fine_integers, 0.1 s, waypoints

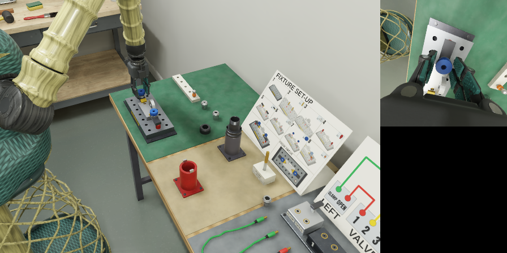R 636 -61 950, -1 -1 -100, 94 -34 0, 41. Camera -216 -1115 1894, 57 50 -66, 66 -75 0
63561,-6085,95039,25736,17979,-148,4064

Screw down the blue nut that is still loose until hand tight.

63552,-6142,95007,16497,26748,-182,3969
